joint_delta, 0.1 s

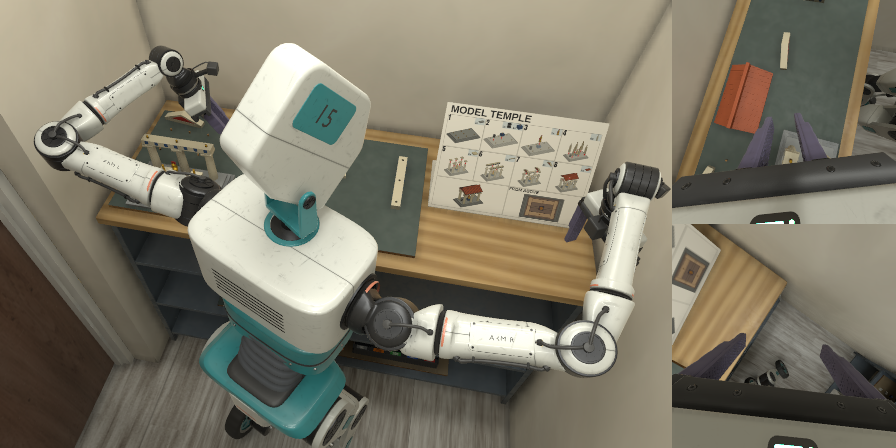R joints 124 70 -99 84 -86 111 -127, 441 -492 1119, 7 -6 -100, -64 -76 0, 128. L joints 61 113 -48 115 121 -78 -37, 338 436 1064, 31 -29 -90, -69 -72 0, 36. Torso joints 359. Base. Camera -369 -391 2030, 51 34 -79, 57 -82 2

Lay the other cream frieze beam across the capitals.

R500500500499500500500500 L453428585561425527717504 B500500500
